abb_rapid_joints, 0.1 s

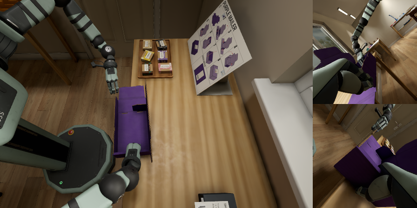R joints 90 40 69 84 38 -26 -124, 510 -133 793, 2 3 -100, 6 100 3, 4, tips 11 28 104, 17 44 103, 4 47 103, -10 48 101. L joints 110 52 13 103 -37 -37 -98, 409 171 829, 0 -55 -83, -22 81 -54, 0, tips 12 -34 104, 18 -40 105, 4 -41 105, -10 -42 102. Torso joints 680. Base. Camera 599 -265 1476, 3 48 -88, 100 -7 0
T_ROB_R: MoveAbsJ [90.3,40.1,69.3,84.1,37.9,-26.1,-124.4], vmax, fine, tool0;
T_ROB_R: g_MoveTo 4.5;
T_ROB_R: Set_thumb [11.3,28.3,104.2];
T_ROB_R: Set_index [16.9,44.0,102.8];
T_ROB_R: Set_middle [3.5,46.8,102.8];
T_ROB_R: Set_ring [-10.2,48.0,101.0];
T_ROB_L: MoveAbsJ [109.6,51.8,12.8,103.2,-37.3,-36.7,-97.8], vmax, fine, tool0;
T_ROB_L: g_MoveTo 0.0;
T_ROB_L: Set_thumb [11.6,-33.8,104.2];
T_ROB_L: Set_index [18.0,-40.5,104.9];
T_ROB_L: Set_middle [4.1,-40.9,105.0];
T_ROB_L: Set_ring [-10.4,-41.8,102.1];
Set_torso [680.3];
Set_base [0.0,0.0,0.0];

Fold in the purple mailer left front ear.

T_ROB_R: MoveAbsJ [88.1,39.1,68.4,82.3,36.8,-25.6,-125.4], vmax, fine, tool0;
T_ROB_R: g_MoveTo 0.6;
T_ROB_R: Set_thumb [15.5,52.3,93.5];
T_ROB_R: Set_index [16.6,36.2,100.2];
T_ROB_R: Set_middle [3.6,45.8,102.3];
T_ROB_R: Set_ring [-10.1,46.9,100.6];
T_ROB_L: MoveAbsJ [108.6,50.3,15.3,109.1,-34.1,-30.2,-100.7], vmax, fine, tool0;
T_ROB_L: g_MoveTo 0.1;
T_ROB_L: Set_thumb [11.7,-37.0,102.4];
T_ROB_L: Set_index [18.0,-40.4,104.6];
T_ROB_L: Set_middle [4.1,-40.3,104.6];
T_ROB_L: Set_ring [-10.4,-42.5,102.2];
Set_torso [685.4];
Set_base [0.0,0.1,0.0];
